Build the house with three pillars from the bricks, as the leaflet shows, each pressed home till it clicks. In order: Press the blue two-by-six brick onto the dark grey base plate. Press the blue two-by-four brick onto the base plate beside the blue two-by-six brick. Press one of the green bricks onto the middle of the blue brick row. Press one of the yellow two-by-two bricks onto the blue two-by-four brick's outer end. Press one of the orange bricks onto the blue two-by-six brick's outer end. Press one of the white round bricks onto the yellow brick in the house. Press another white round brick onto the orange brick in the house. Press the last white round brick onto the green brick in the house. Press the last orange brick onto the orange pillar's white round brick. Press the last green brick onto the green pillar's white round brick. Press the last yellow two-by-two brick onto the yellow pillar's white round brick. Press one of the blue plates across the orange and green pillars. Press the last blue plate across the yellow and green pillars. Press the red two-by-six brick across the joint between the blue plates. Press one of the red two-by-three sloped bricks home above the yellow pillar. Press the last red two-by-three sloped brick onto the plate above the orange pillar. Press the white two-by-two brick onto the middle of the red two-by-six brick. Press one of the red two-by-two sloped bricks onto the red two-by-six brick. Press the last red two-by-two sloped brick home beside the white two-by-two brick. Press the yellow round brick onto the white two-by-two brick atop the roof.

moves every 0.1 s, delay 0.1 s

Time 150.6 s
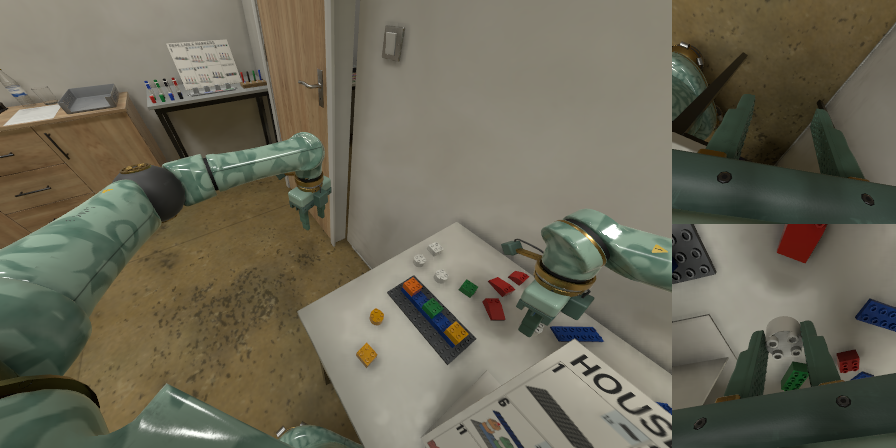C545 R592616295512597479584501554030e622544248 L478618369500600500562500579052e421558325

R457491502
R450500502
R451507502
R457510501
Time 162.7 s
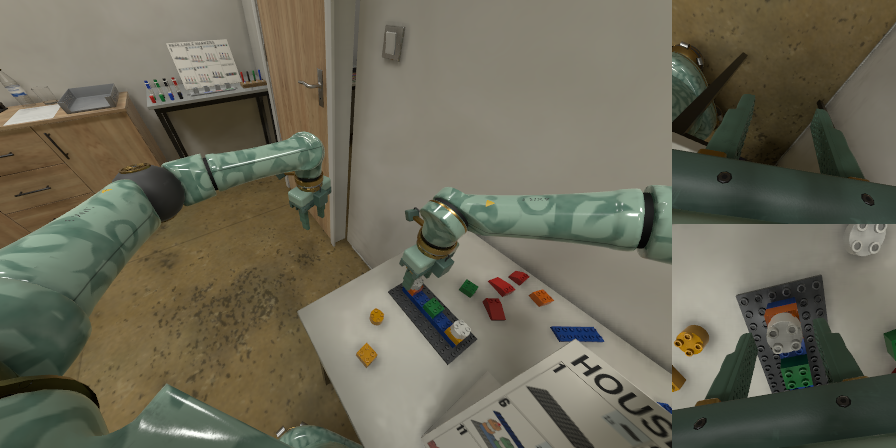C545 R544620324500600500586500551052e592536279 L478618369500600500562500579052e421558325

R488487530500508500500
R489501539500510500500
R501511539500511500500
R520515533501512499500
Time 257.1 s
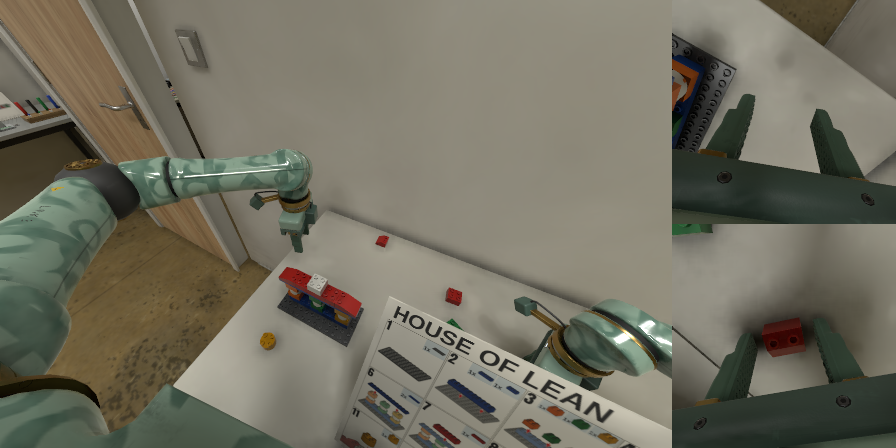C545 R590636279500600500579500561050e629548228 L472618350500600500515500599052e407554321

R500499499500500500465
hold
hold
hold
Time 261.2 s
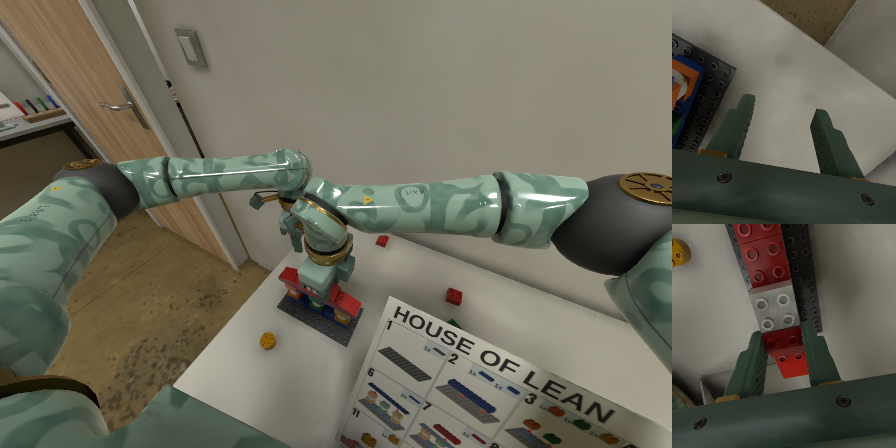C545 R493607309500600499546501589031e561539289 L472618350500600500515500599052e407554321

R500508499
R500508499
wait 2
R500502499
R500499499
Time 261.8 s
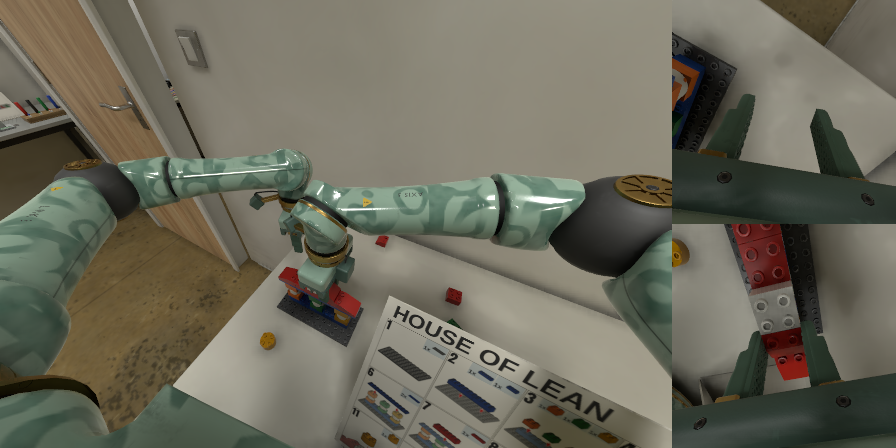C545 R493608310500600500547500589031e560539290 L472618350500600500515500599052e407554321

hold
R500499499500500500521
hold
hold
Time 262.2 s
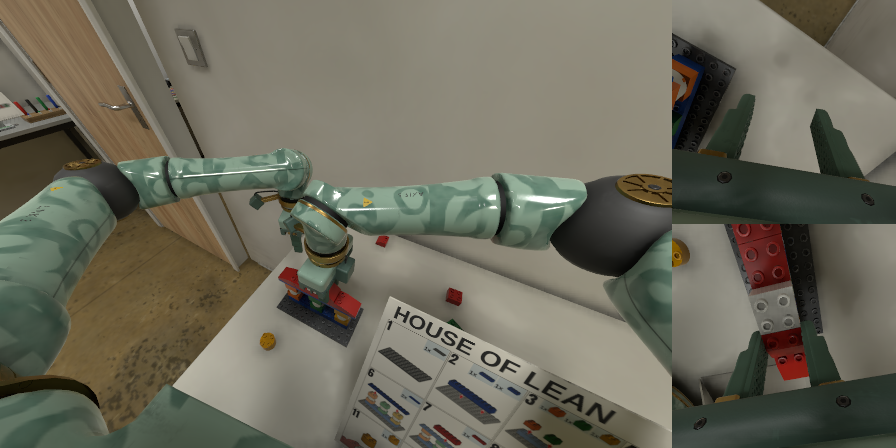C545 R493608309500600500547500589050e561539289 L472618350500600500515500599052e407554321

hold
hold
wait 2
R501492500500500500510
R503484500
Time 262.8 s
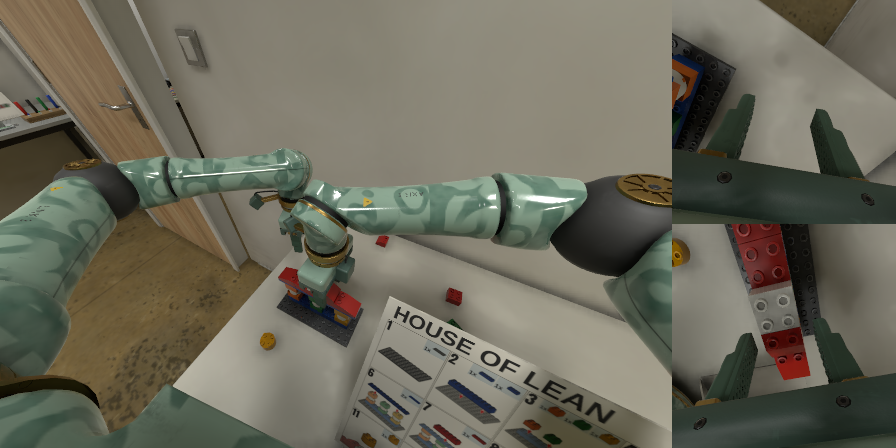C545 R493608309500600499547501589052e561539289 L472618350500600500515500599052e407554321

R511478501
R520476502
R530479504
R538485505
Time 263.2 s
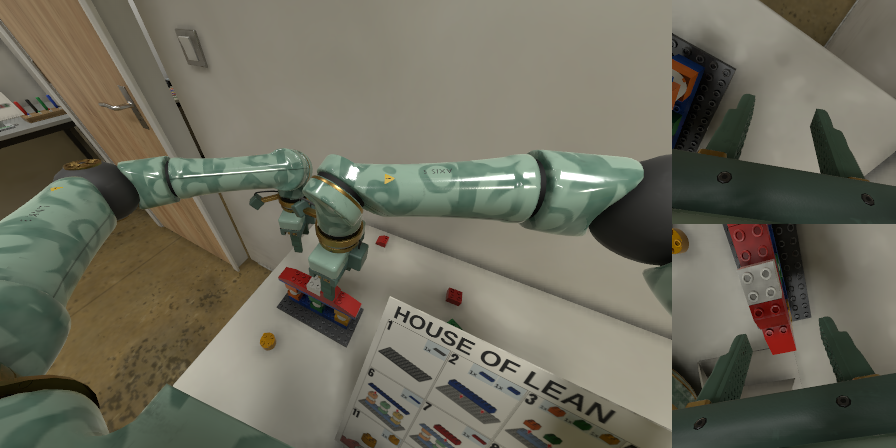C545 R499598310500600500546500589062e565534288 L472618350500600500515500599052e407554321

R543491506
R543496505
R539501505
R534504504
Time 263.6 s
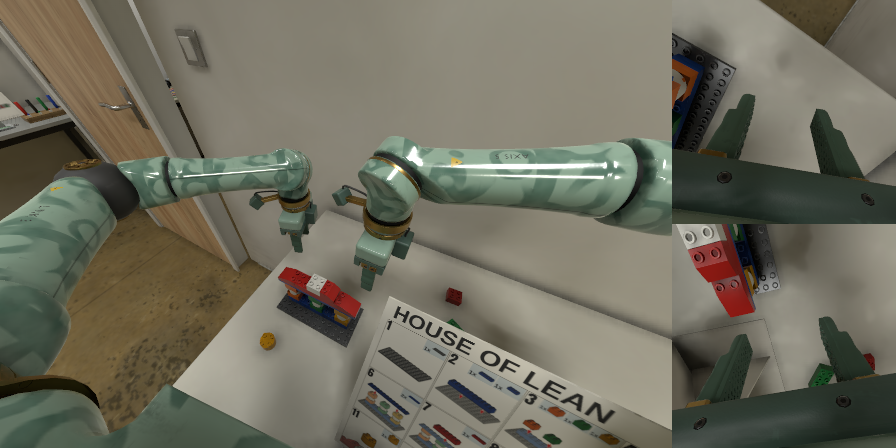C545 R517595313499600500546500589062e580530284 L472618350500600500515500599052e407554321

R524508503
R514511501
R506508500
hold
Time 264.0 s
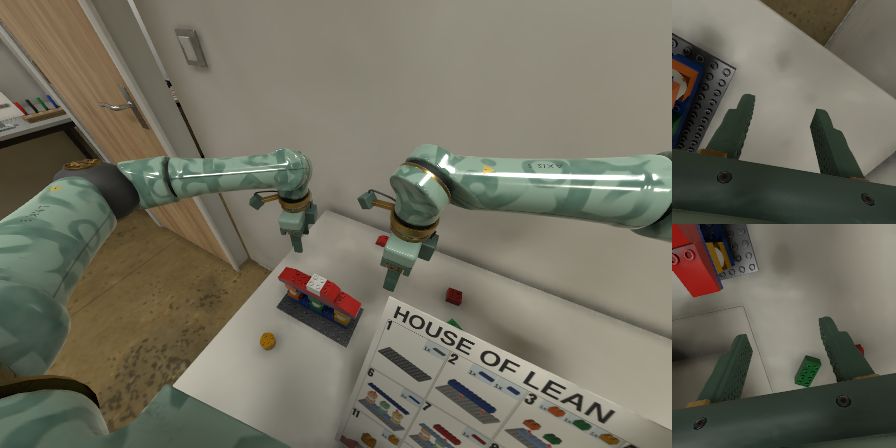C545 R526599314500600499546501589062e588532280 L472618350500600500515500599052e407554321

hold
hold
B500500507
B499500521
B498500536
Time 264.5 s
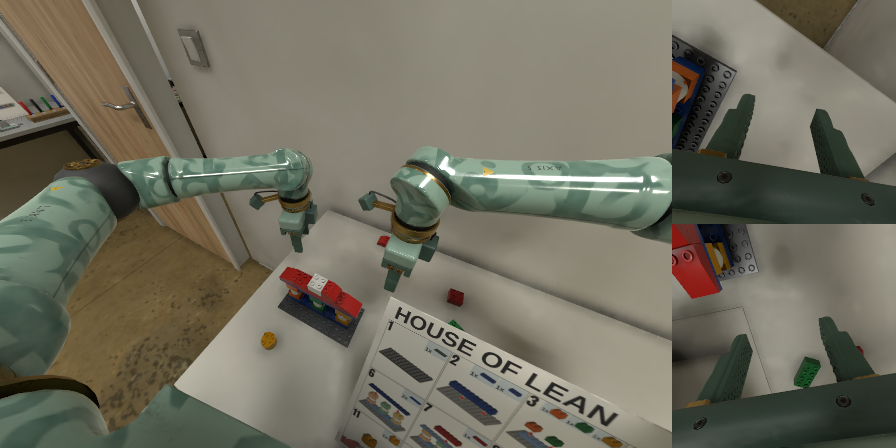C545 R526599314500600500546501589062e588532280 L472618350500600500515500599052e408554322

B498501548
B498501559
B497501568
B497501571
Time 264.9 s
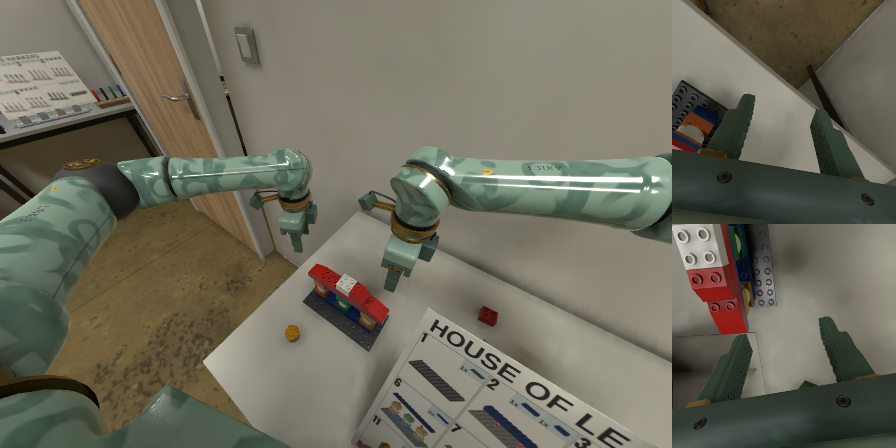C545 R526599314500600499546501589062e588531280 L472618350500600500515500599052e407554321

B497501574
B497501571
B497501567
B497500556
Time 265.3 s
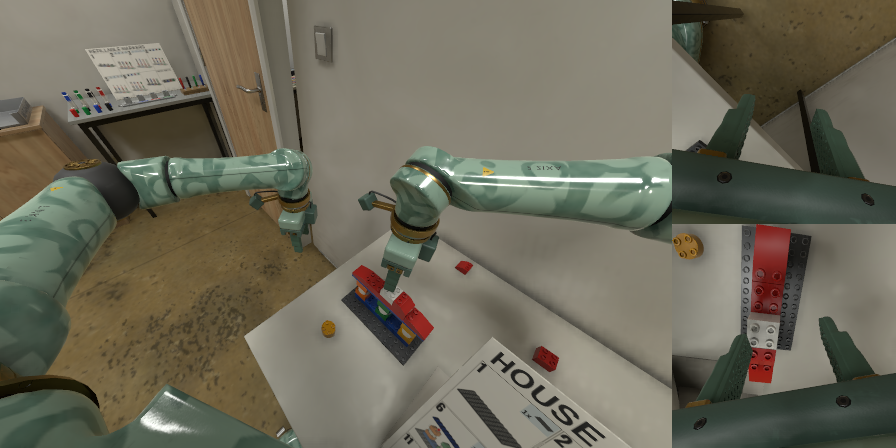C545 R526599314500600499546501589062e588531280 L472618350500600500515500599052e407554321

B498500545
B498500533
B499501517
hold
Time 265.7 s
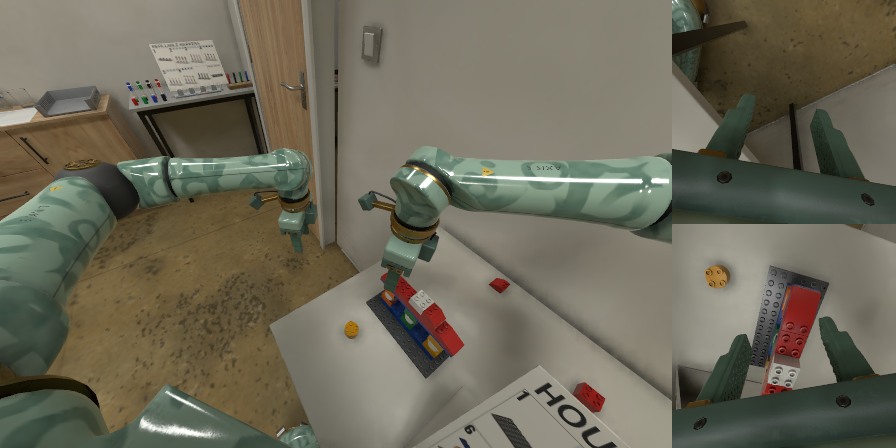C545 R526599314500600499546501589062e589531280 L472618350500600500515500599052e408554321

hold
hold
hold
hold
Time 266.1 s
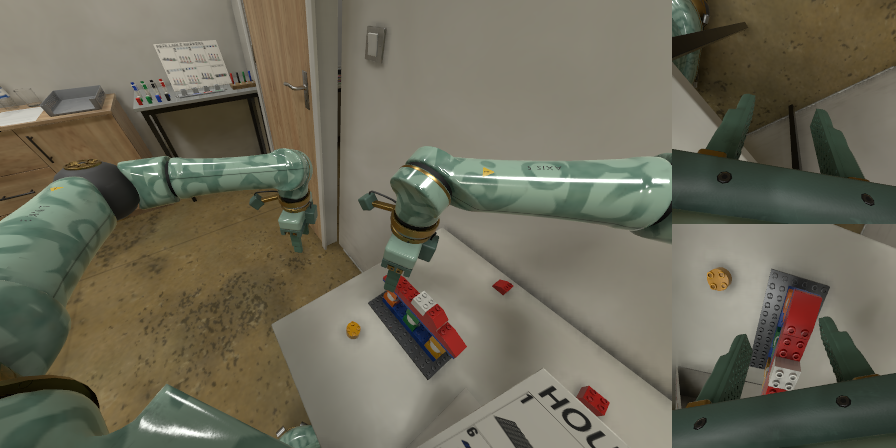C545 R526599314500600500546501589062e588531281 L472618350500600500515500599052e407554321

R504492501
R510486503
R524489504500503500500
R538498505500505500500
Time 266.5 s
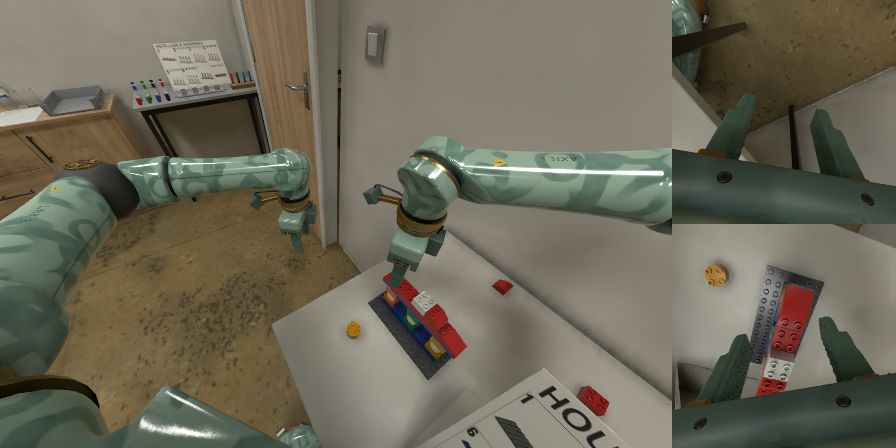C545 R531596315500600500548500588062e592529278 L472618350500600500515500599052e407554321

R547507506500507500500
R552513507500509500500
R552518507500511499500
R552520507500511499500
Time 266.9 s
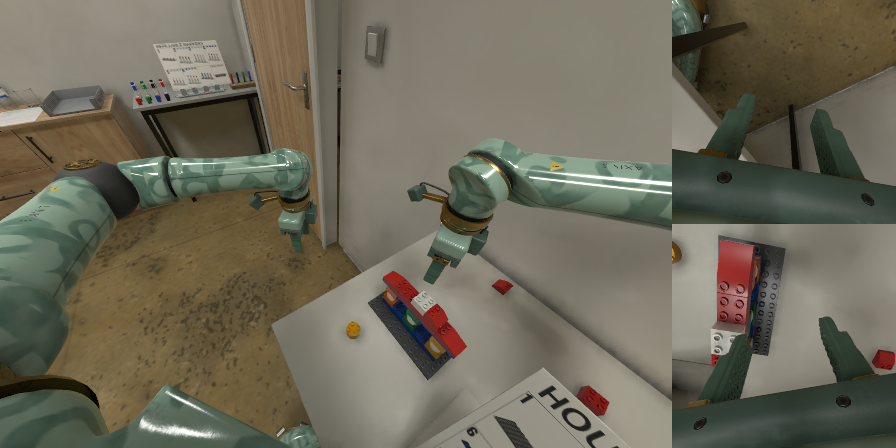C545 R552601318499600500559501581062e604532270 L472618350500600500515500599052e407554321

R552522507500511499500
R551522507501511500500
R551523506501512500500
R550523506500511499500
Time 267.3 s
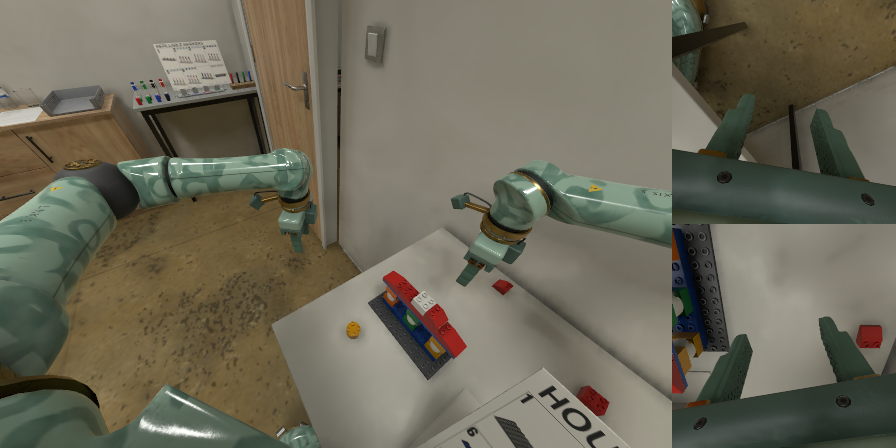C545 R571609321499600500570501572062e610536264 L472618350500600500515500599052e407554321

R550524507500510499500
R549524507500510499500
R544524506501509499500
R536522504501507499500
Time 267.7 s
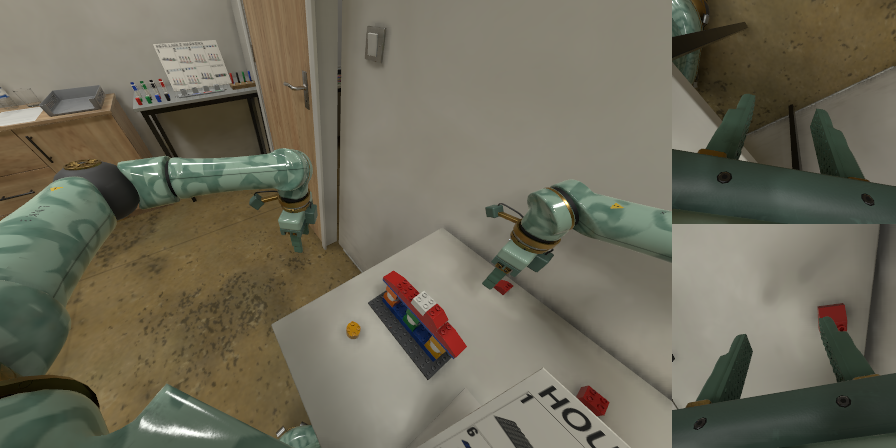C545 R594621325500600499581501559062e615544259 L472618350500600500515500599052e407554321

R527520503501505499500
R516516502500503500500
R507509501
hold
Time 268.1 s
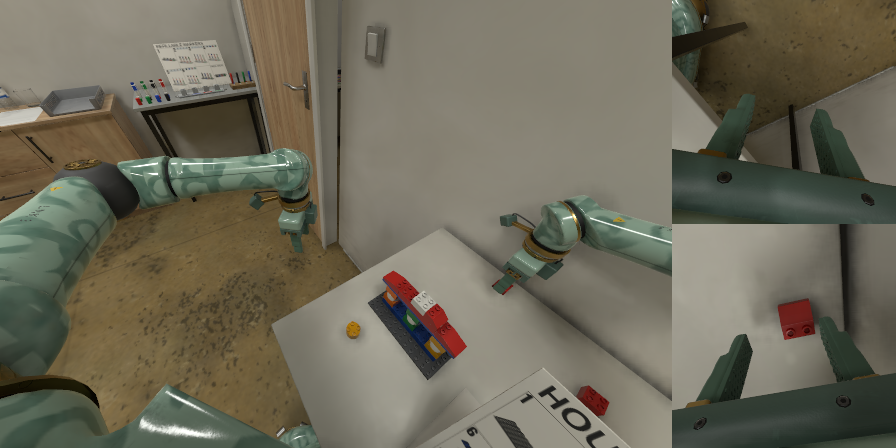C545 R602628326499600499584501554062e614548259 L472618350500600500515500599052e407554321

R500499500501500499500
hold
hold
R500512499
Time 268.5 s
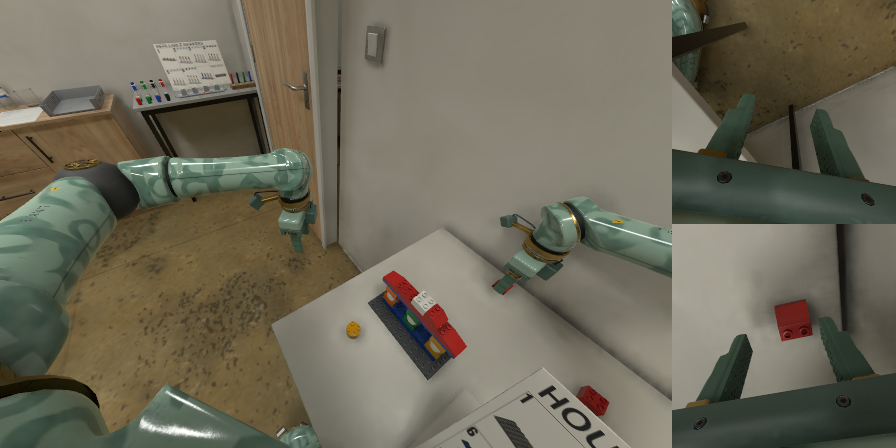C545 R602628326500600500584500554062e615548259 L472618350500600500515500599052e407554321

R500523498
R500521498
R500510499
R499503499
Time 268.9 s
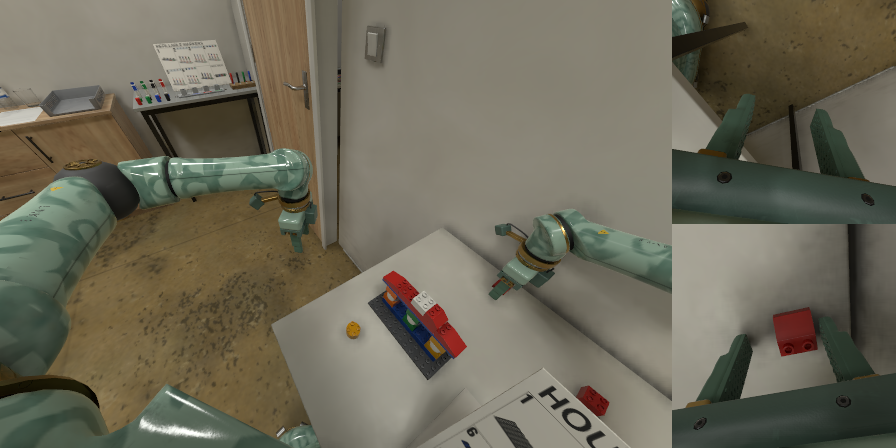C545 R602635325500600500584500554062e613552260 L472618350500600500515500599052e407554321

hold
hold
R500499500500500500460
R500499500500500500460
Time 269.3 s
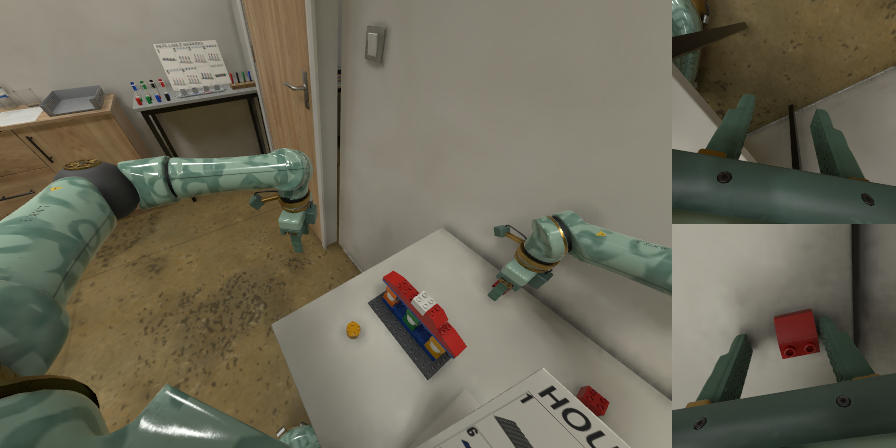C545 R602636325500600500584500554062e613553260 L472618350500600500515500599052e407554321

R500499500500500500460
R500499500500500500470
hold
hold
R498491500
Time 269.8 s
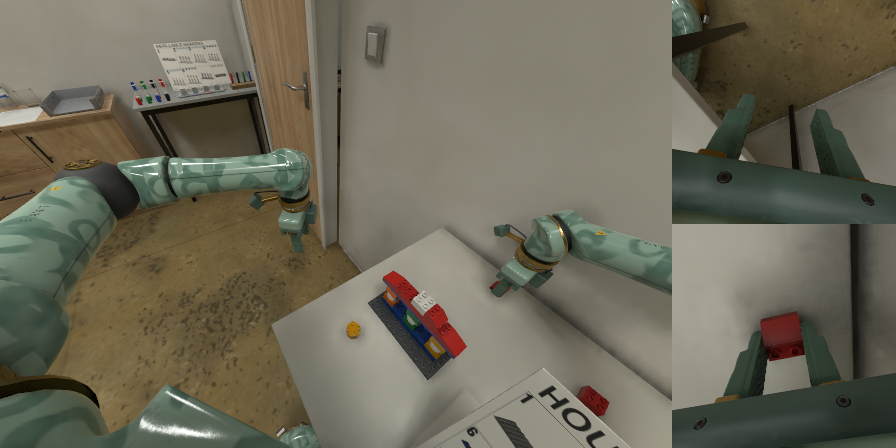C545 R602636326500600500584500554031e613553260 L472618350500600500515500599052e407554321

R495482502
R487475506
R478472511
R469473516
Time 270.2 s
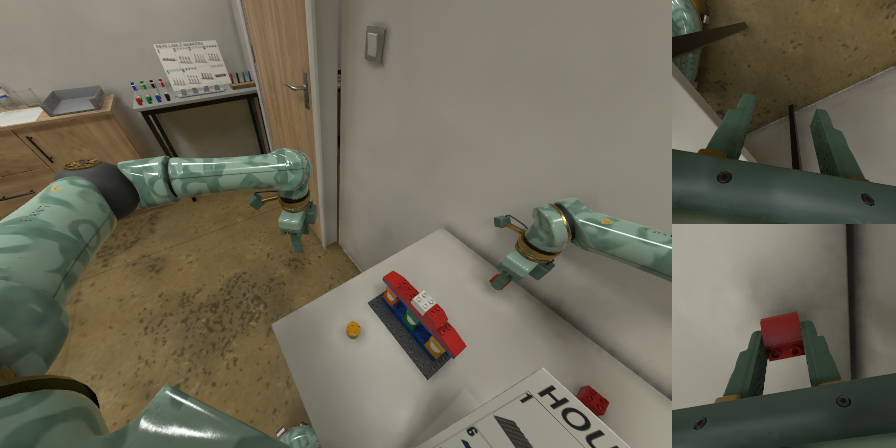C545 R598628327500600500584500554031e613549261 L472618350500600500515500599052e407554321

R463476520
R459480522
R456483522
R454484518
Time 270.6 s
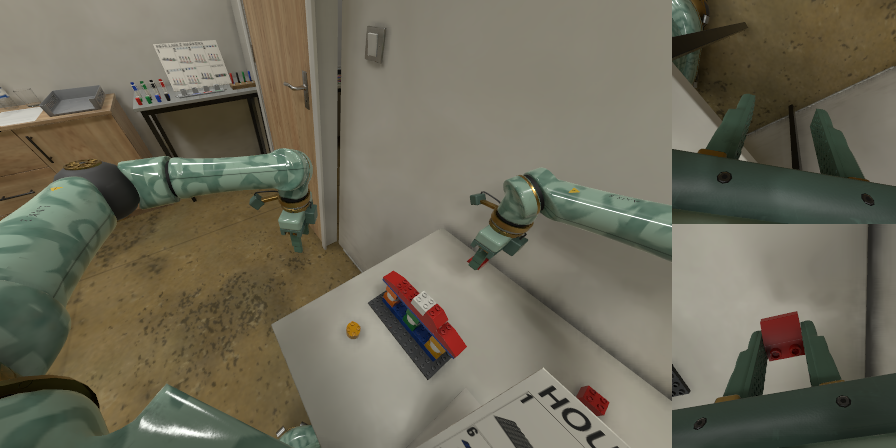C545 R583619336500600499584500554031e606544269 L472618350500600500515500599052e407554321

R453483511
R453483501
R454483491500499501500
R457483481
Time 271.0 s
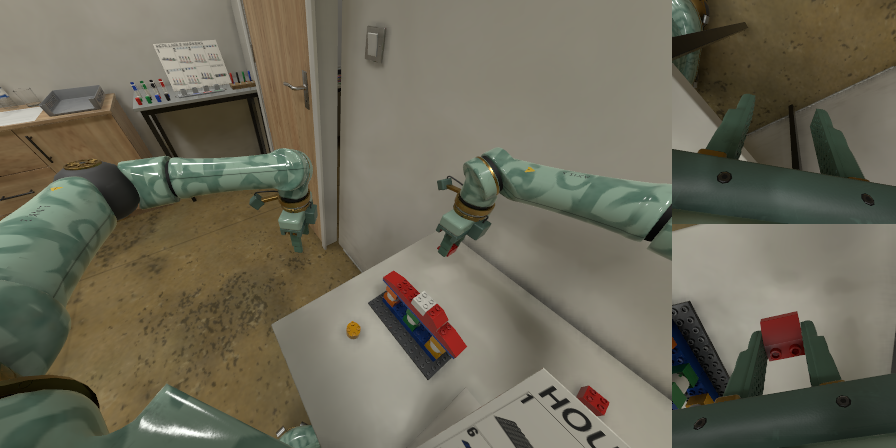C545 R562612339501600500584500555031e596541277 L472618350500600500515500599052e407554321

R461483473
R465484466
R469487462
R472489462499500501500
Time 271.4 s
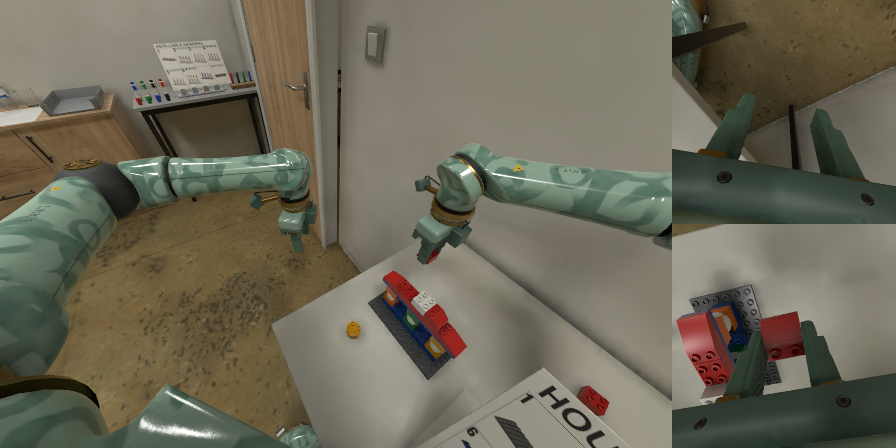C545 R546605327501600500583499555031e596537277 L472618350500600500515500599052e407554321

R475492466
R479496472
R483500478
R489504485
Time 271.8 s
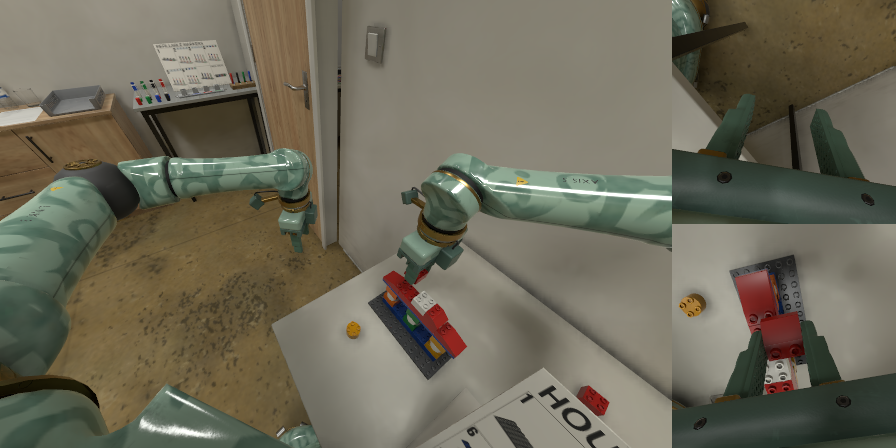C545 R536602313500600500583500555031e596535276 L472618350500600500515500599052e407554321

R494506491
R497504496
hold
R500500499
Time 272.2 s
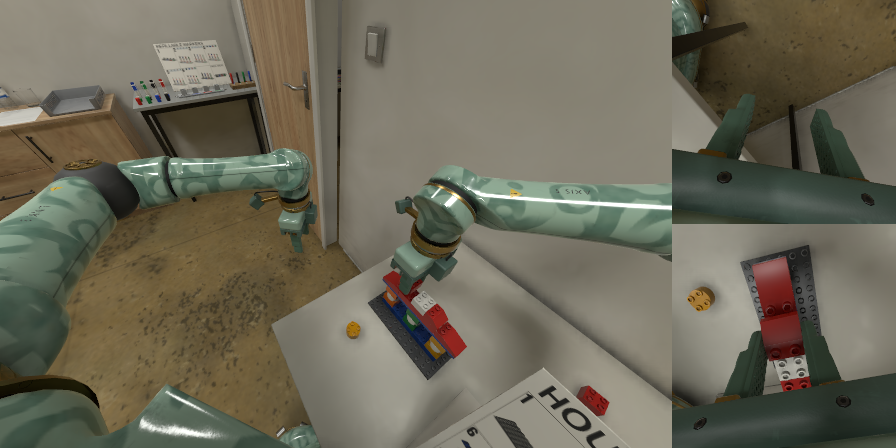C545 R534604311500600499583500555031e596536276 L472618350500600500515500599052e407554321

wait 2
R501503497
R502507495
R503508495
R503505497500501500500
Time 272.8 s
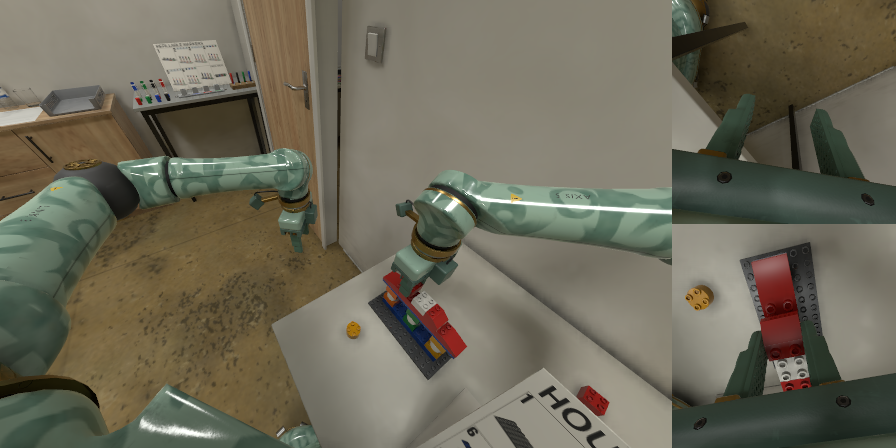C545 R535606309500600499583500555031e597537276 L472618350500600500515500599052e407554321

R501503498
R500502498
R500502499
R500503500
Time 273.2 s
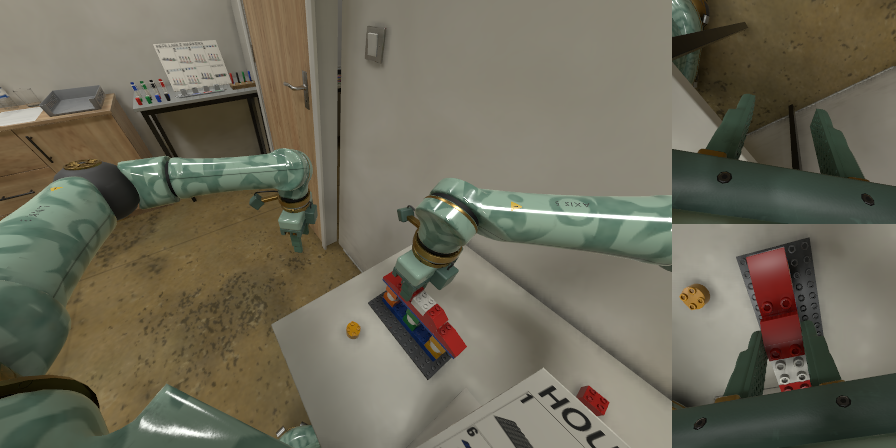C545 R535608309500600499584500554031e597538276 L472618350500600500515500599052e407554321

R500505500
R500508500
hold
hold
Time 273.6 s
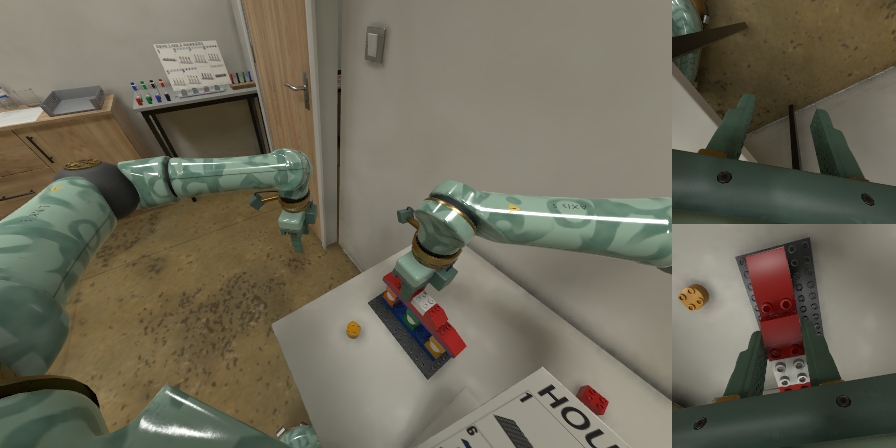C545 R535609309500600500584500554031e597539276 L472618350500600500515500599052e407554321

R500502499
R500500499
hold
R500500500500500500521
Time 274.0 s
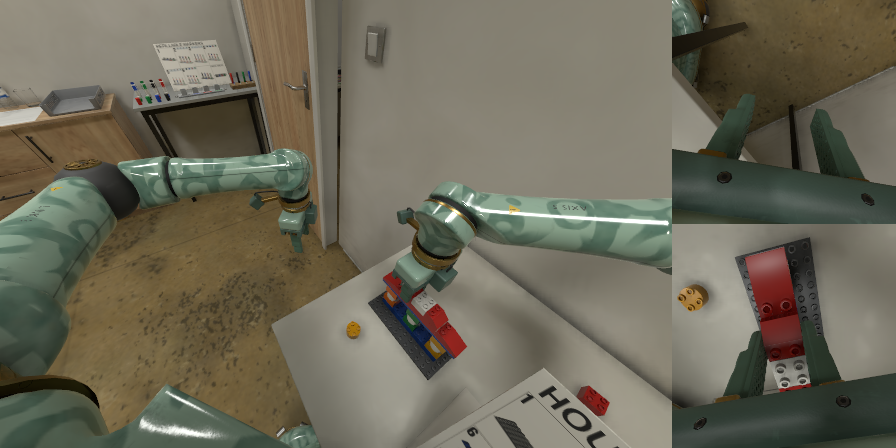C545 R535609309500600500584500554031e597539276 L472618350500600500515500599052e407554321

hold
hold
R500499499
hold
hold
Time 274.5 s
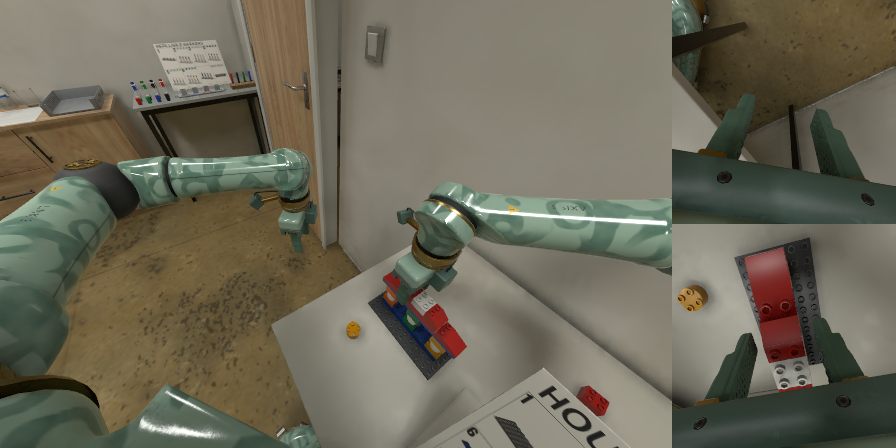C545 R535609309500600499584500554052e597539276 L472618350500600500515500599052e407554321

hold
R500491499
R499481497500499500500
R498472490500497500500
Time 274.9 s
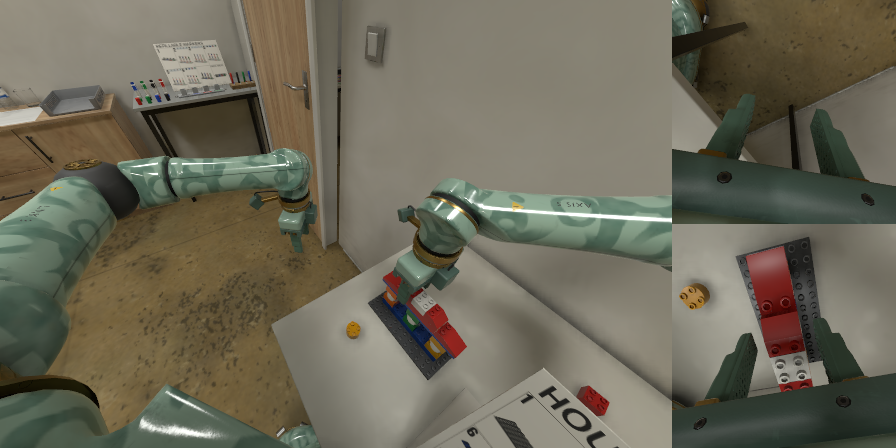C545 R535606308500600500584500555052e597538275 L472618350500600500515500599052e407554321

R495470483500496500500
R483479475500494500500
R471492472500493500500
R459499483500493500500
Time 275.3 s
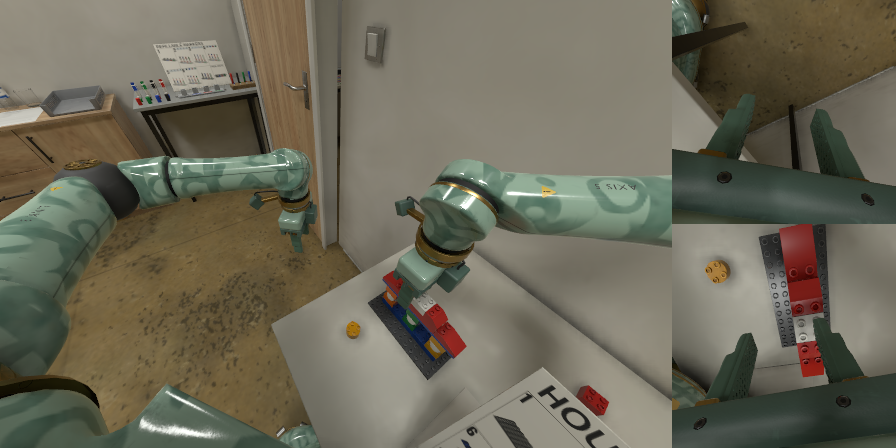C545 R530597300500600500580500561052e598531275 L472618350500600500515500599052e407554321

R452504496499492500500
R455516503499492500500
R463529504500492501500
R474541504501492501500
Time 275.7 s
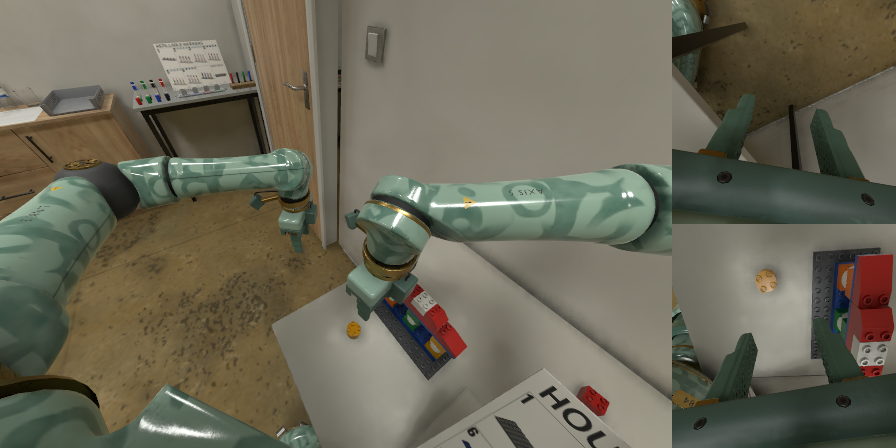C545 R512601298501600499572500569052e583533283 L472618350500600500515500599052e407554321

R484546503501492501500
R491545501501493500500
R495541500501494500500
R499532500
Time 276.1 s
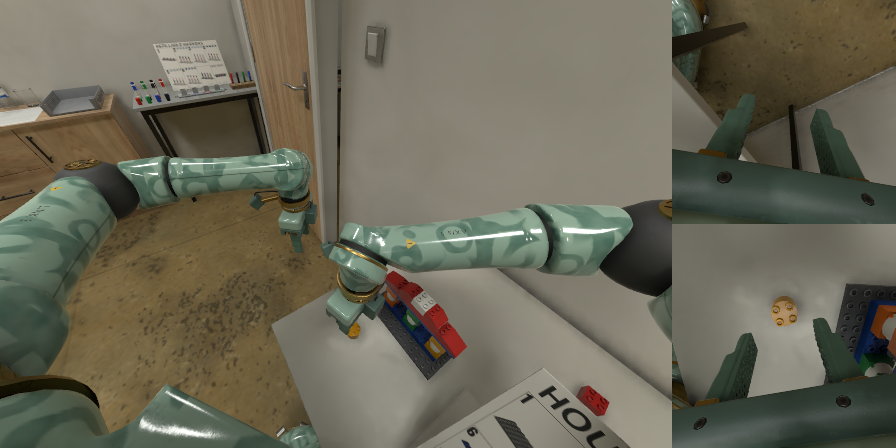C545 R505622300501600500563500577052e573547287 L472618350500600500515500599052e407554321

R500523500500498501500
R500512500
R500504499500499500500
hold
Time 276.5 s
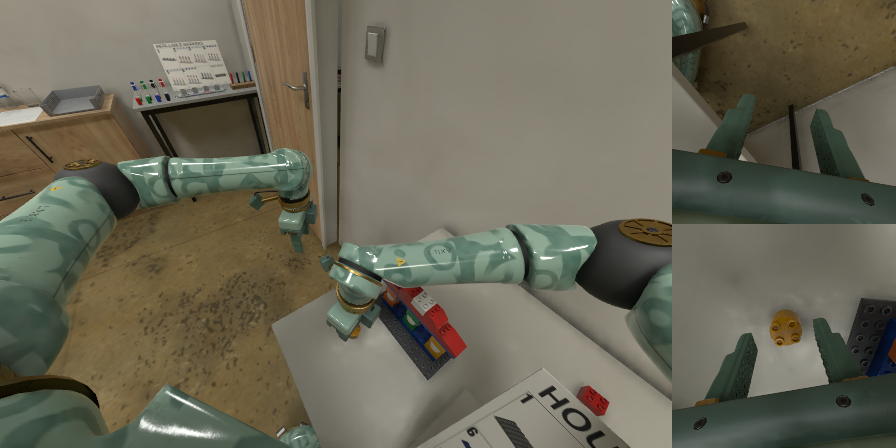C545 R505628300500600500562500578052e572551287 L472618350500600500515500599052e407554321

hold
R502511499
R503522498
R503519498
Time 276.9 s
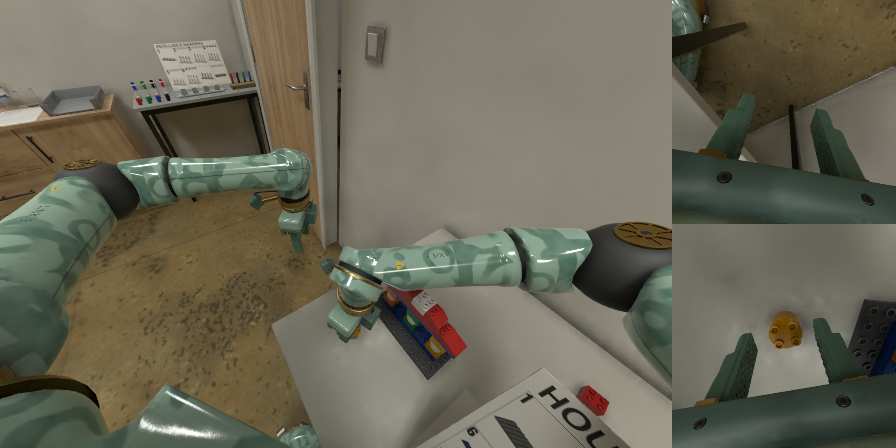C545 R506633299500600500562500579052e572554286 L472618350500600500515500599052e407554321

R501509499
R500503499
hold
hold
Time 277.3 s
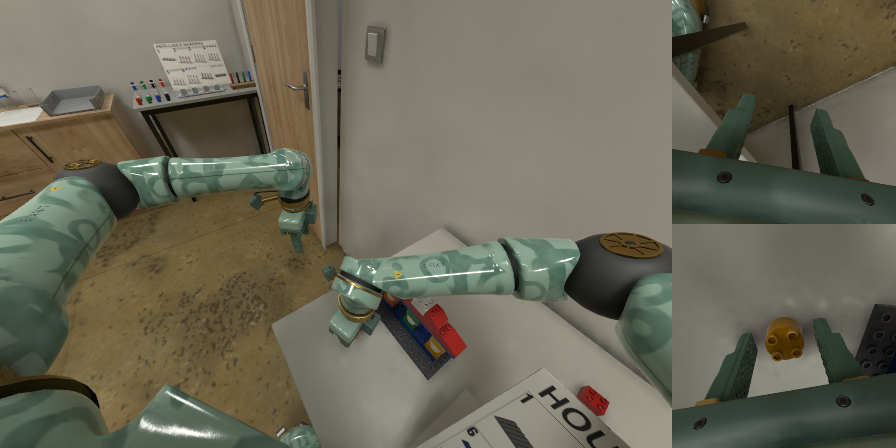C545 R506636299500600500562500579052e572555286 L472618350500600500515500599052e407554321

R500500500501500500460
R500500500501500500460
R500499500500499500468
hold
